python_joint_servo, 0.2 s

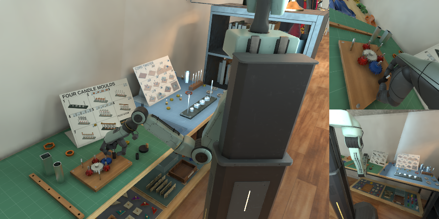R joints -76 12 111 8 -84 -11, 171 549 33, 0 5 -100, 3 100 5, 14, tips 22 32 129, 23 77 130, 8 54 78, -13 51 69. Torso joints 631. Base. Camera -801 357 821, 88 -5 -47, -4 -100 3
arm.servo_j([-1.321, 0.208, 1.937, 0.137, -1.465, -0.186])
arm.gripper.move(0.014)
arm.move_thumb(0.022, 0.032, 0.129)
arm.move_index(0.023, 0.077, 0.130)
arm.move_middle(0.008, 0.054, 0.078)
arm.move_ring(-0.013, 0.051, 0.069)
torso.move(0.631)
base.move(0.000, 0.000, 0.000)

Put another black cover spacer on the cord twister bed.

arm.gripper.move(0.013)
arm.move_thumb(0.022, 0.033, 0.128)
arm.move_index(0.023, 0.080, 0.130)
arm.move_middle(0.008, 0.052, 0.087)
arm.move_ring(-0.013, 0.050, 0.076)
